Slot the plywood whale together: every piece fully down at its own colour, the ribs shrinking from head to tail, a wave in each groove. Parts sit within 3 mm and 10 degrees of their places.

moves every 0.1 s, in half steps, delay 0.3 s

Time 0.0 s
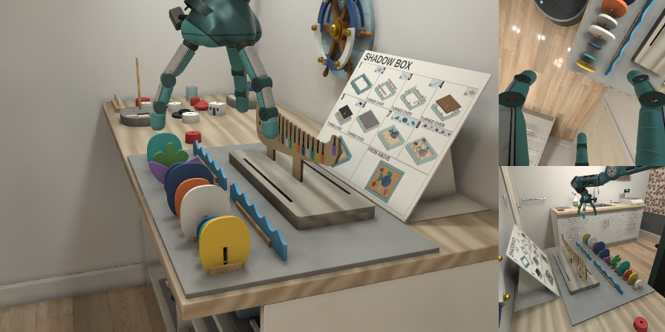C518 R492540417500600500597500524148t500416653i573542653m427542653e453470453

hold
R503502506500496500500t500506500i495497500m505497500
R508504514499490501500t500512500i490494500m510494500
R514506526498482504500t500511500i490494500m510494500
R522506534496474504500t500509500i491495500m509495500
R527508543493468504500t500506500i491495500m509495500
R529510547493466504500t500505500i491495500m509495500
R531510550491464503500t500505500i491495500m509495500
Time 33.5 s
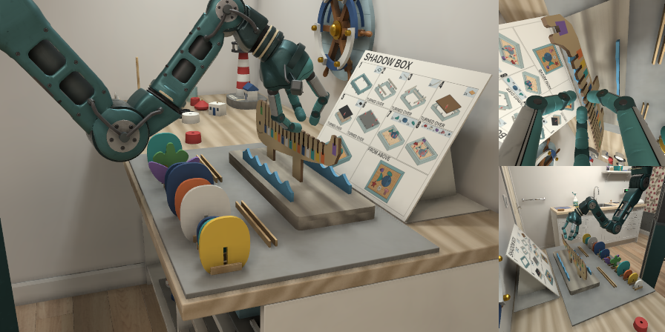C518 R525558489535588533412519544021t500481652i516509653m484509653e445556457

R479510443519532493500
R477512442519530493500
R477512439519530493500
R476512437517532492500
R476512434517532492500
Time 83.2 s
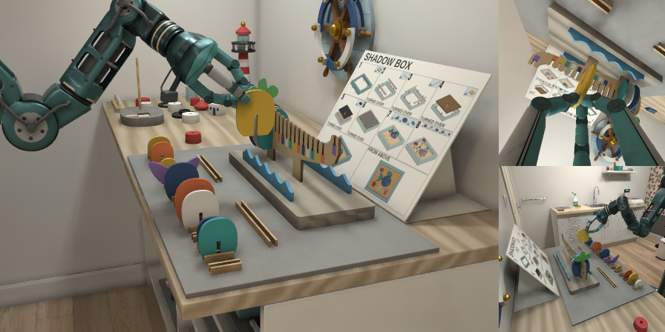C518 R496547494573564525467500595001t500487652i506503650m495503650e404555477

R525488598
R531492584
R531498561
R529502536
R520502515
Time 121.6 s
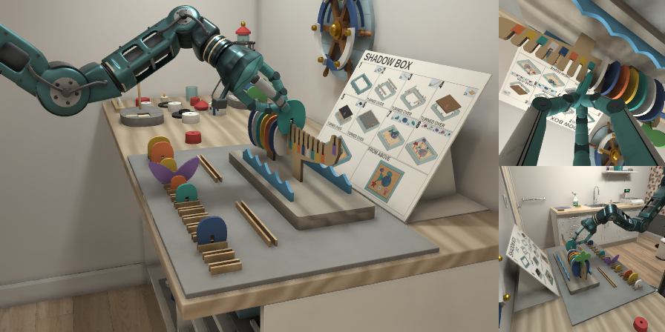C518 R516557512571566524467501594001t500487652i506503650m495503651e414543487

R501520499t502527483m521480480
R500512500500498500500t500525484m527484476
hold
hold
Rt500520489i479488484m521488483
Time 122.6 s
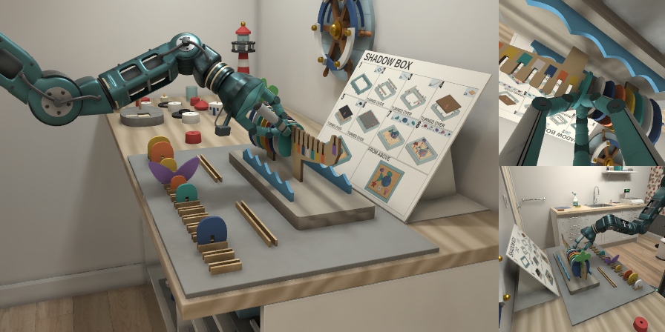C518 R516568512571566527464501593002t500486653i506503651m494503652e412547484

Rt500495499i506503500m493504500
Rt500495500i508505501m490506501
Rt500497500i508505502m488507502
Rt500501500i504502501m488507502
R498496504m489507503
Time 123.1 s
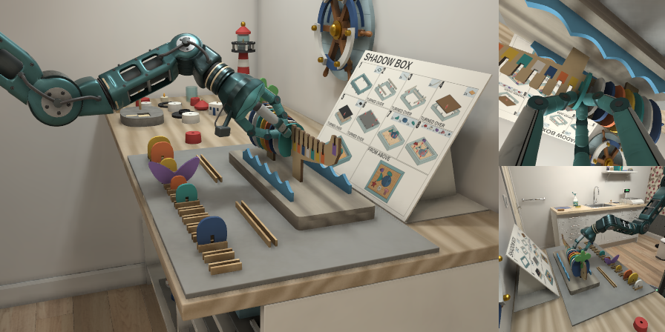C518 R516569512570566527464501593010t500481652i511506651m492505650e412547484

R490492501m490506503
R477488497m491505503
R455486505m494504503
R432488516
R416496531m502499500
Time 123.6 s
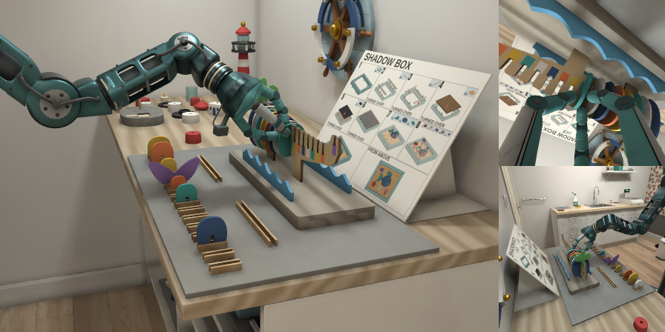C518 R515568510570566526464501593023t500481652i516509652m481511652e411547484

R407502542500502500500i500500501m506497499
R407508548m506496498
R408512552500502500500m505497499
R408514555500502500500
R408514555501502499500
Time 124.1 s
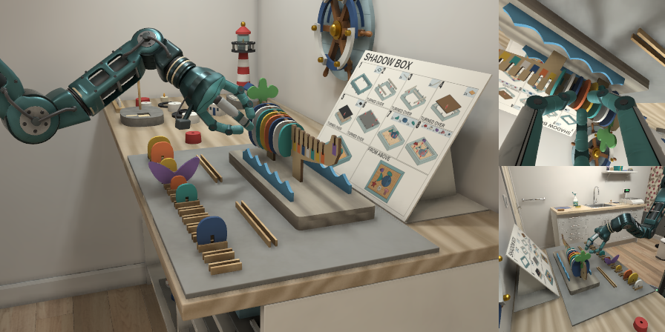C518 R495566518571566526464501593024t500481652i516509652m480511653e400555485

R408514555
R408514555500502500500
R408514555
R410514556
R410516556501502501500
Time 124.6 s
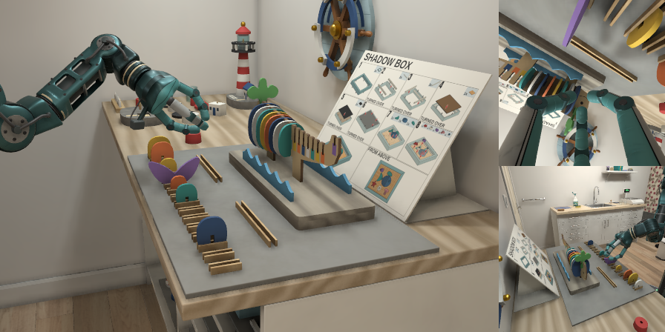C518 R470570533572565525466501594021t500481652i516509653m484509652e386560488

R411518552
R420518546501500499500
R433520540
R454522527
R476520515
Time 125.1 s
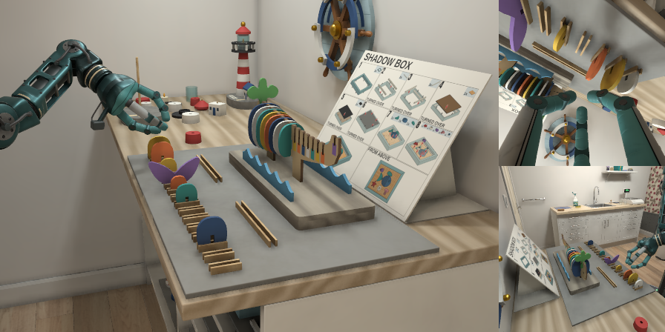C518 R446574547572564524468501595021t500481652i516509653m484509652e375561493

R491514505
hold
hold
hold
R504512502
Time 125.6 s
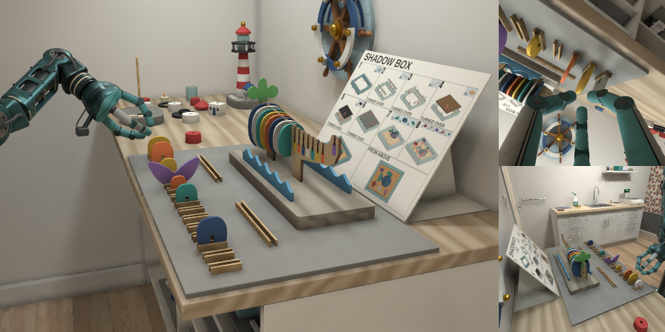C518 R437579553573564525467501595021t500481652i516509653m484509652e371561495

R507522502t500502500i499499500m501499500
R510526502t500503499i495497498m504498498
R510524502t500501500i499499500m501499500
R507522502
R504516502
R501508501
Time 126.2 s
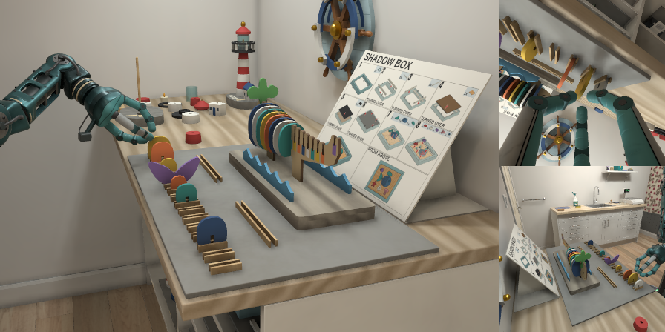C518 R439583553573564525467501595018t500483652i515508653m485509652e371561494

hold
hold
Rt500502500i497498500m502499500
Rt500505500i495497500m504498500
Rm504498500
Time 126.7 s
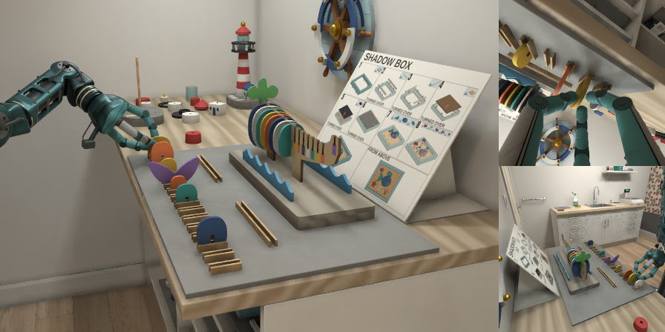C518 R440586553573564525467500594017t500483652i514508653m485509652e371561494

Rt500505500i495497499m504497500
Rt500499500i499499499m505497500
hold
Rt500500499m506497499
Rt500503499i499499500m502499499
Rt500513495i487493493m512493492
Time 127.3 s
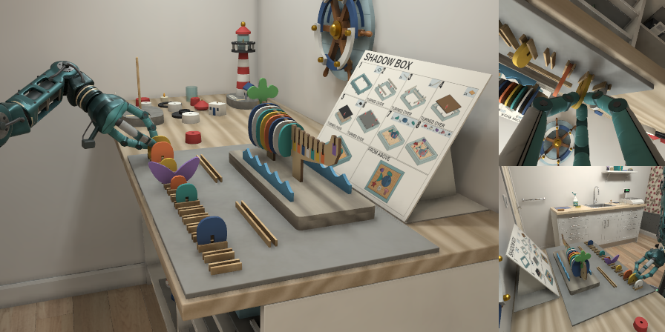C518 R440586553573564525467500594009t500486653i510506653m489506653e371561494

Rt500521488i477486483m522487482
R500498500t500526484i472484477m529483475
R503486500i475485479m527484477
R506472500m526484478
R513450499i474485478
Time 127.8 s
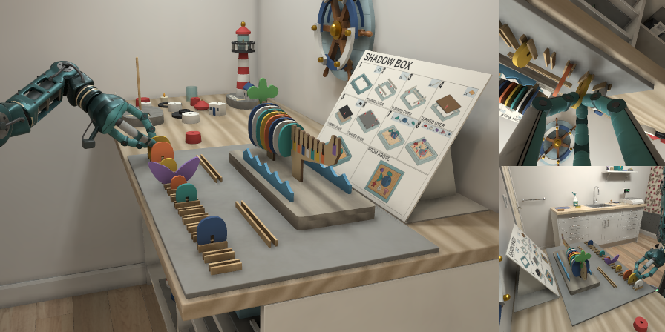C518 R440586553573564525467500594002t500486653i506504651m494503651e371561494

R523434495m526484478
R543430478
R563434462
R579446449
R585458444500500500500m525484478
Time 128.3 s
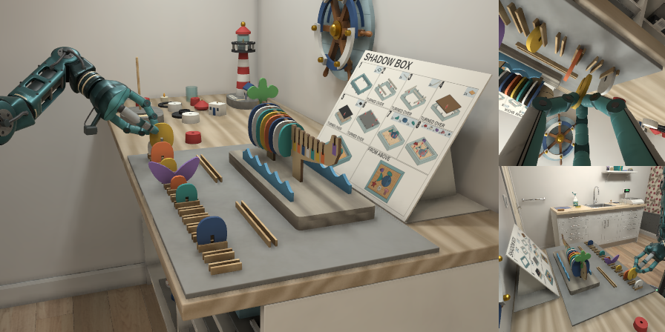C518 R443576553572564525467500594001t500487652i506503650m495503651e373560496

R586468440m525484478
R586472440m525484478
R586474440m525484479
R585474438m525484479
R585474438m525484479
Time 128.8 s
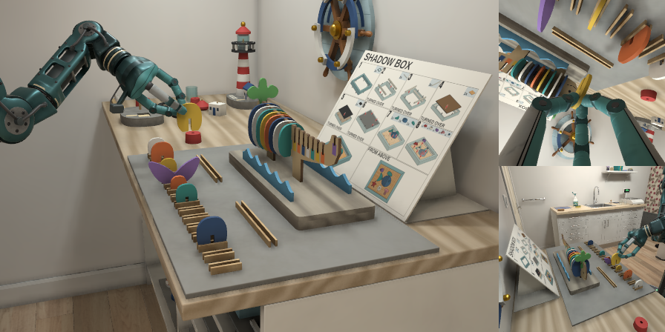C518 R463563540572565525467500594001t500487652i506503650m495503651e383558494

R586476440t500525484m525484479
R586476440m525484479
R586476440m524484479
R589476442m524483479
R590478447m524483479
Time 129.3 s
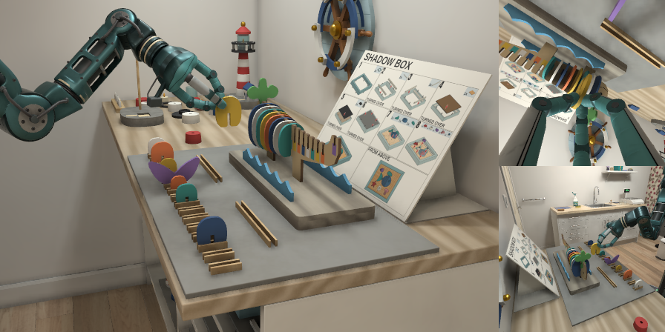C518 R486556523572565525467500594001t500487652i506503650m495503651e396555489

R584484458m524483479
R576490472m524483479
R555496488m524483479
R534500501m524483479
R515502505m524483480
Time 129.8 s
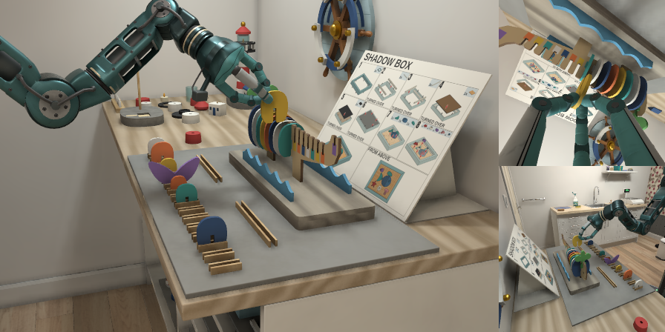C518 R509551508572565525467500594001t500487652i506503650m495503651e411547485

R504502502500500500500m524483480
R500500500m524483480
Rt501526484m524483480
R499500501t501526484m523483480
R499506501499500501500t501526484m523483480
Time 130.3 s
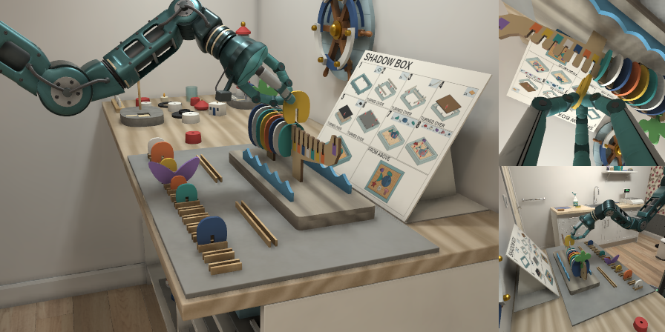C518 R518551507572565525467500594001t500487652i506503650m495503651e417542484

R499512501496502501500m523483480
R500524503m523483480
R499536501500500500500m523483480
R499550499500498500500t501526483m523482480
R500556497500496500500t501526483m523483480
R501552499500494500500t501526483m523482480
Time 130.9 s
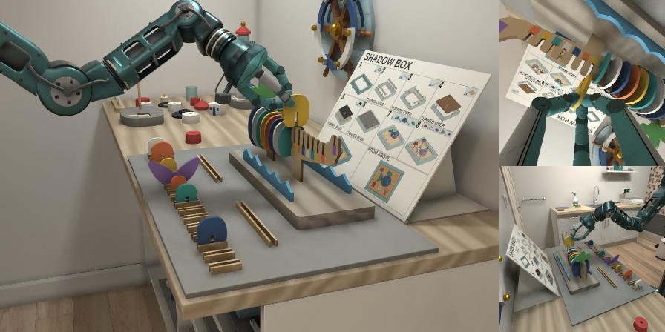C518 R518553507572566523468502595001t500487652i506503650m495503651e416542485

R501542499500494500500t501526483m523482480
R501530499t501526483m523482480
R500518500500498500500t501526483m522482480
R500508500t501526483m522482480
Rt501526483m522482480
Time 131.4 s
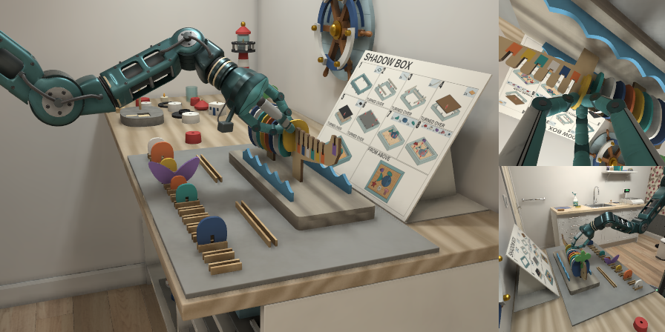C518 R518566507571566526464502593001t500487652i506503650m495503651e413547482

Rt501526483m522482480
Rt501526483m522482480
Rt501520488i480488484m518487486
Rt500507497i493496496m506495496
Rt500499500i501500500m499500500
Rt500499500
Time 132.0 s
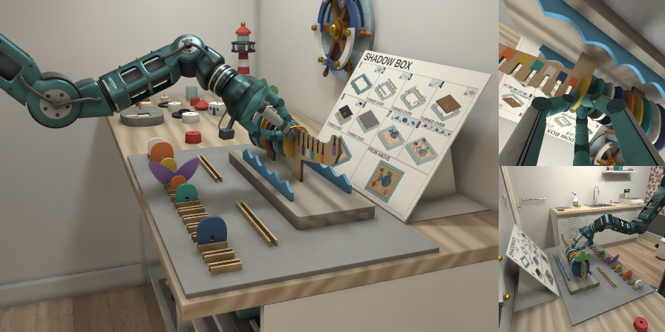C518 R518569507571565527463502593001t500487652i506503650m495503651e413547482

Rt500499500i501501500m498501500
Rt500499500i501501500m498501500
Rt500495499i505503500m493504500
Rt500495499i506504501m489506501
Rt500497500i506504501m488507502
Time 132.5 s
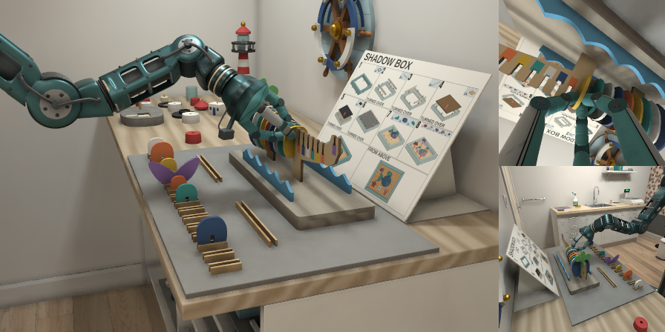C518 R518569507571566527463502593005t500484653i508504651m493504651e413547482

R500498503t500501500m487507503
R498498504m487507504
R490494501i501501500m488507504
R479488498
R457486505m492505503
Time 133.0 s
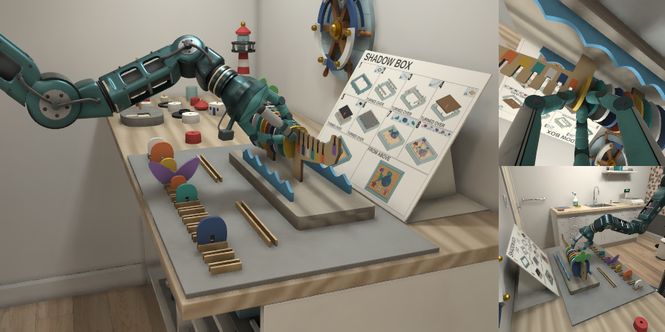C518 R518569506571566526464502593018t500480652i515508652m488507650e412547482

R433488514
R416496528501500499500m500500501
R409504538503502497500m506497499
R407510542502502496500m507496498
R407512545502502496500
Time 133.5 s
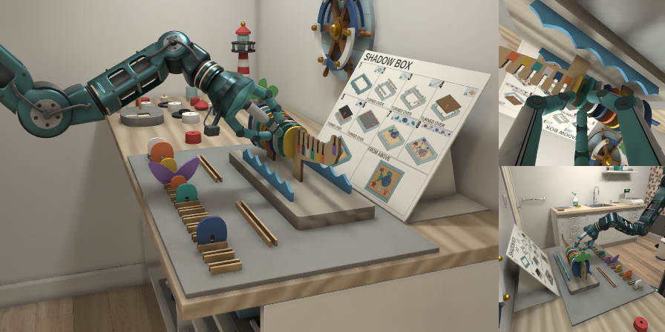C518 R509567507571566527463502593026t500481652i516509652m476514654e406552481

R410514548503502497500m503498499
R410514550503502497500
R410516550502502496500
R408516549502502496500
R408516549503502497500
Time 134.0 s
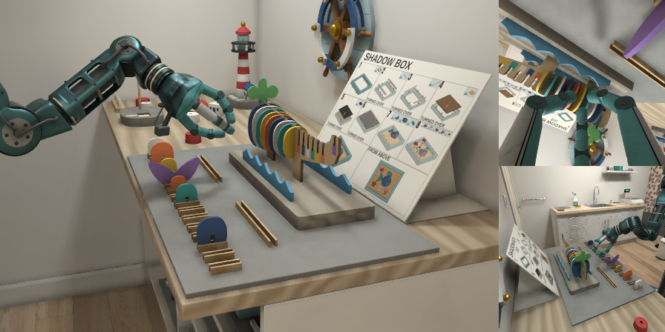C518 R485569519573563527465501594022t500481652i516509652m483510652e390561482

R410516550503500497500
R411518552503500497500
R411520549503500497500
R421520542
R434522535501500499500
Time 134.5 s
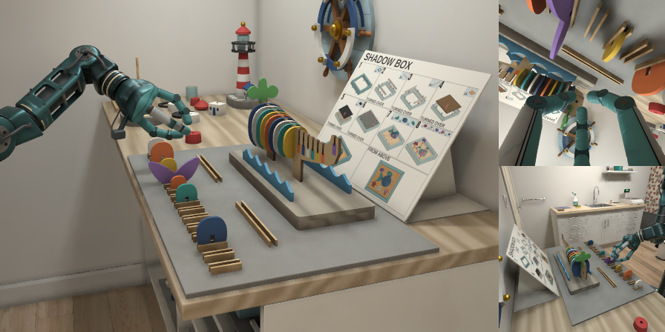C518 R461573532576559526467500594021t500481652i516509652m484509652e377565484

R457522525
R477522514500500500500
R491514505
hold
hold
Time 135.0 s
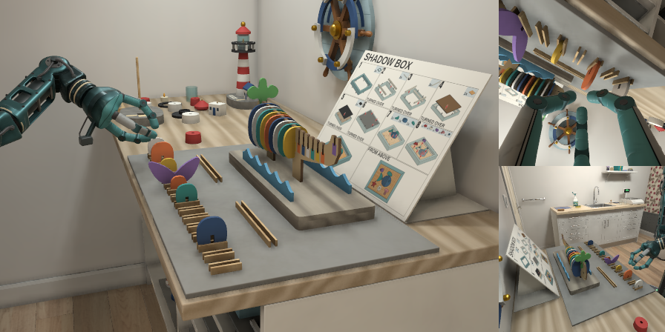C518 R442578543578557527467500595021t500481652i516509652m484509652e369565485

hold
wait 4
R504510502
R508522503497500500500t500502500i499500500m501499500
R510526502t500503499i496498498m504498498
R507524502500500500500t500501500i499500500m501499500
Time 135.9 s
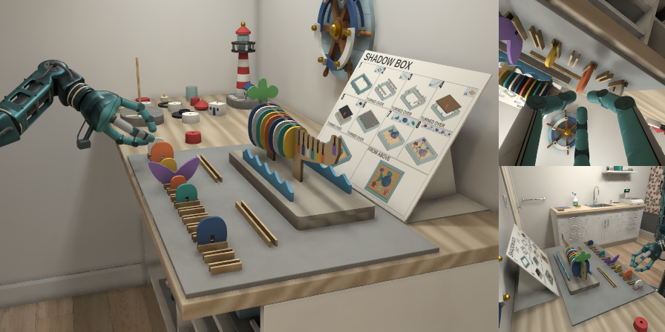C518 R441580544578557527467500595021t500481652i516509652m484509652e369565485

R507522502t500503499i496498498m504498498
R504516502t500507497i491495496m509495496
R501508501t500501500i499500500m501500500
Rt500497502i504502503m496502503
R500502500t500496502i507504503m494503503
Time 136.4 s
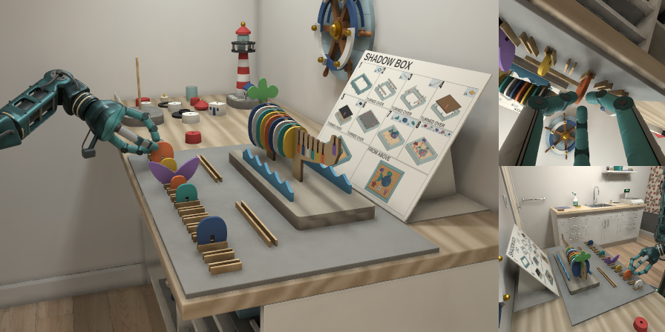C518 R443586544578557526467501595016t500483652i514508651m486508651e369565485

Ri501501502m499501502
Rt500499500i497498500m504498500
hold
Ri495497500m505497500
Ri496498500m504497500
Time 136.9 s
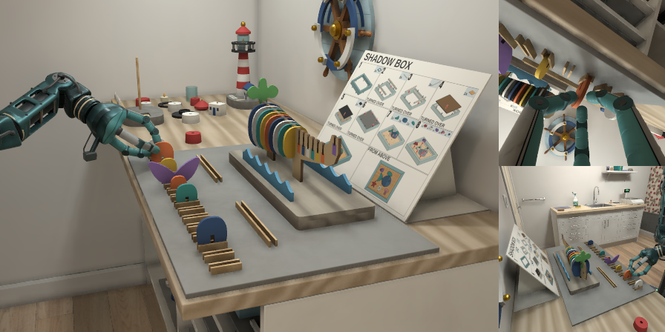C518 R443587545578557527467500595018t500482653i515509652m485509653e369565485

Ri496498500m504497500
Ri495497500m505497500
hold
Rt500505498i494496496m507496496
Rt500516493i482490487m519489486
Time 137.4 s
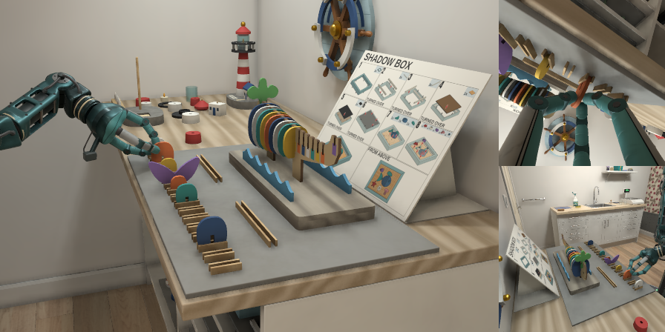C518 R443587545578557527467500595008t500482652i509505653m492505653e369565485

Rt500524487i472484476m528484476
Rt500524486i470483474m530483473
R500498500
R503488500
R507474499
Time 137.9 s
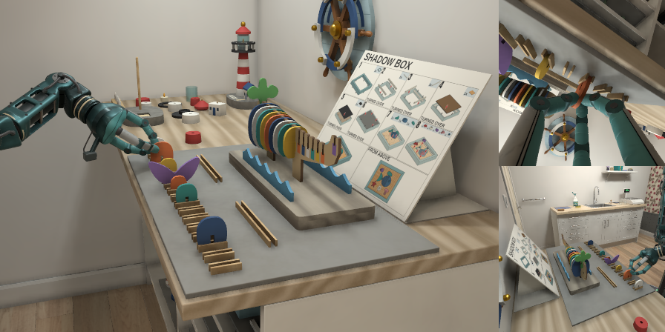C518 R443587545578557527467500595001t500486651i506503652m495503652e369565485

R521460491
R539452480
R559452466
R572454456
R580458451
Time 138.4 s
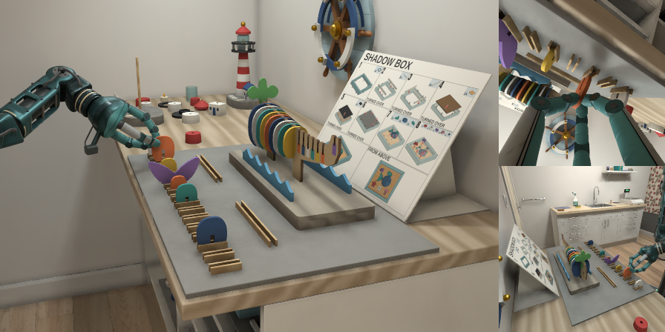C518 R445583544577557527467500594001t500486651i505503652m495503652e370565486

R580462448
R580464448
R579466449
R580466448
R580466448
